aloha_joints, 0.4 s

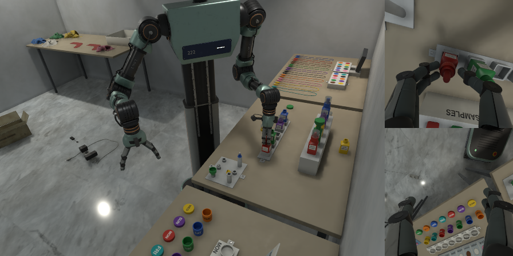R joints 0 37 109 39 -105 -90, 410 -387 222, 0 0 -100, -21 98 0, 126, tips 0 -75 146, 12 74 147, -12 74 147. L joints -22 -1 116 0 -92 -35, 306 231 99, 4 -1 -100, -83 56 -4, 34, tips 0 26 145, 12 -25 147, -12 -25 147. Torso joints 901. Base. Camera 1266 -302 897, -82 14 -55, 23 97 -9
[-0.382, -0.016, 2.021, -0.005, -1.597, -0.605, 0.27, 0.000, 0.026, 0.145, 0.012, -0.025, 0.147, -0.012, -0.025, 0.147, 0.003, 0.653, 1.908, 0.680, -1.837, -1.576, 1.00, 0.000, -0.075, 0.146, 0.012, 0.074, 0.147, -0.012, 0.074, 0.147, 0.901, 0.000, 0.000, 0.000]

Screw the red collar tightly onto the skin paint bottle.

[-0.376, -0.065, 2.015, -0.086, -1.605, 0.264, 0.27, 0.000, 0.026, 0.145, 0.012, -0.025, 0.147, -0.012, -0.026, 0.147, 0.003, 0.653, 1.908, 0.680, -1.837, -1.576, 1.00, 0.000, -0.075, 0.146, 0.012, 0.074, 0.147, -0.012, 0.074, 0.147, 0.901, 0.000, 0.000, 0.000]
